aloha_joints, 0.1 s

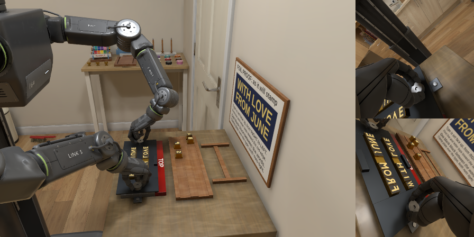R joints 57 67 -97 126 21 -42 58, 399 -189 32, 0 0 -100, 87 48 1, 17, tips 10 25 104, 20 53 104, 5 57 104, -9 36 47, -18 35 43. L joints 88 9 -129 75 -43 73 48, 405 51 34, -3 0 -100, 100 7 -3, 17, tips 14 -25 104, 20 -53 104, 6 -56 104, -9 -36 47, -18 -35 43. Torso joints 857. Base. Camera 461 -766 555, 9 88 -47, 99 -11 0
[1.532, 0.163, -2.255, 1.306, -0.756, 1.272, 0.846, 0.22, 0.014, -0.025, 0.104, 0.020, -0.053, 0.104, 0.006, -0.056, 0.104, -0.009, -0.036, 0.047, -0.018, -0.035, 0.043, 0.987, 1.166, -1.701, 2.195, 0.373, -0.738, 1.008, 0.21, 0.010, 0.025, 0.104, 0.020, 0.053, 0.104, 0.005, 0.057, 0.104, -0.009, 0.036, 0.047, -0.018, 0.035, 0.043, 0.857, 0.000, 0.000, 0.000]

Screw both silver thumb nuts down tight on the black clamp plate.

[1.561, 0.006, -2.317, 1.263, -0.871, 1.420, 0.552, 0.03, 0.011, -0.048, 0.094, 0.019, -0.045, 0.102, 0.005, -0.045, 0.100, -0.009, -0.036, 0.047, -0.018, -0.034, 0.043, 0.849, 1.072, -1.591, 2.259, 0.165, -1.168, 1.492, 0.02, 0.017, 0.048, 0.095, 0.018, 0.047, 0.102, 0.005, 0.044, 0.099, -0.009, 0.036, 0.047, -0.018, 0.034, 0.044, 0.856, 0.000, 0.000, 0.000]
